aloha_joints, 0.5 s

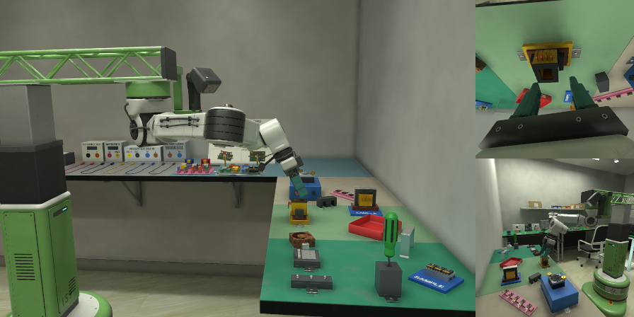R joints 48 95 -102 133 59 -80 86, 824 53 947, 43 -5 -90, -5 100 -8, 57. Torso joints 371. Base. Camera 713 -1229 1275, -8 98 -16, 100 8 -2
[0.843, 1.655, -1.789, 2.325, 1.026, -1.389, 1.503, 0.61, 0.371, 0.000, 0.000, 0.000]

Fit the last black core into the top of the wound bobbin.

[0.678, 1.744, -1.824, 2.204, 1.145, -1.402, 1.178, 0.91, 0.373, 0.000, 0.000, 0.000]
